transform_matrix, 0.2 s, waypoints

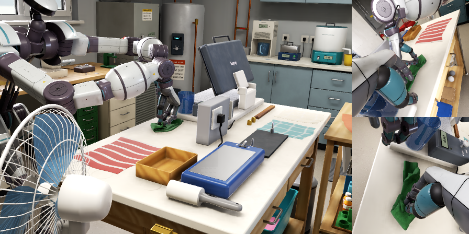R 771 118 919, -15 -34 -93, 38 84 -38, 0, tips 20 47 153, 31 61 154, 5 60 153. L 667 270 988, 9 -10 -99, -68 72 -14, 36, tips 21 -30 153, 30 -86 155, 6 -86 154. Base. Camera 1574 -1301 1417, -44 85 -28, 88 47 4
right matrix: -0.912 0.381 -0.154 0.771 0.411 0.844 -0.345 0.118 -0.001 -0.377 -0.926 0.919; gripper: 0.000; thumb: 0.020 0.047 0.153; index: 0.031 0.061 0.154; middle: 0.005 0.060 0.153
left matrix: -0.727 -0.680 0.095 0.667 -0.687 0.719 -0.104 0.270 0.003 -0.141 -0.990 0.988; gripper: 0.036; thumb: 0.021 -0.030 0.153; index: 0.030 -0.086 0.155; middle: 0.006 -0.086 0.154
base: 0.000 0.000 0.000

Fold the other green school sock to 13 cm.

right gripper: 0.018; thumb: 0.021 0.036 0.153; index: 0.030 0.079 0.156; middle: 0.005 0.079 0.155
left thumb: 0.021 -0.029 0.153; index: 0.030 -0.087 0.155; middle: 0.006 -0.086 0.155
